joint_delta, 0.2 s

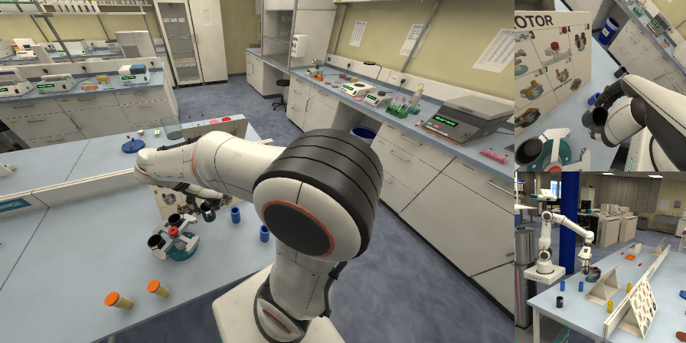R joints -25 -3 121 -52 87 94, 456 88 196, -2 17 -98, 11 -98 -17, 44, tips 22 36 176, 34 100 178, 9 101 177, -14 61 79, -31 59 72. Torso joints 537. Base. Camera 13 115 759, 63 -37 -68, -50 -86 0

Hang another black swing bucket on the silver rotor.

R458519481516530532485t502525493i498487497m499487496r500500500l501499500 B500500500
